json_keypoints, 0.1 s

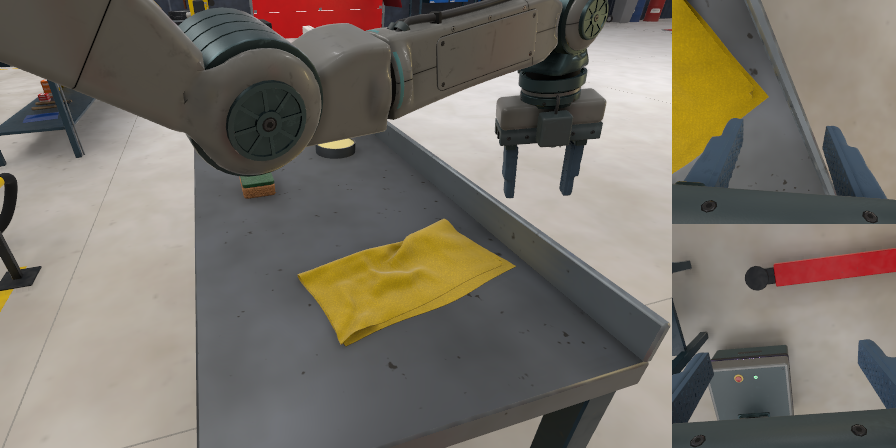R 724 -239 1084, 0 0 -100, 0 -100 0, 110. L 771 449 1015, 15 0 -99, 88 -45 13, 60. Camera 369 53 1260, 24 82 -52, 96 -29 -1
{"right": {"points": [724.5, -238.6, 1204.5, 724.3, -173.8, 1084.4, 724.3, -303.8, 1084.6]}, "left": {"points": [753.1, 449.2, 1133.8, 806.4, 431.3, 1020.5, 735.8, 467.4, 1009.8]}}

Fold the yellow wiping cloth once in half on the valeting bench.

{"right": {"points": [724.7, -238.9, 1204.2, 724.6, -174.0, 1084.2, 724.5, -304.0, 1084.3]}, "left": {"points": [742.7, 455.1, 1125.5, 777.2, 448.0, 1009.0, 742.0, 466.5, 1004.4]}}
